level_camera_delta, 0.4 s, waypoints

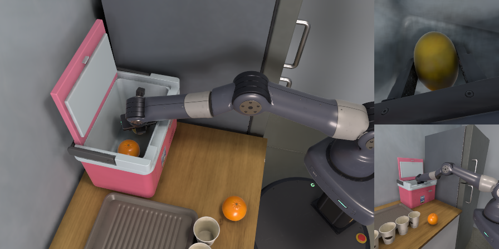R -178 1032 761, -12 91 41, 97 1 26, 55. Camera 1090, 0 80 60, 100 1 0

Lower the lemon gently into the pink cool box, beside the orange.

R499508502501500500497
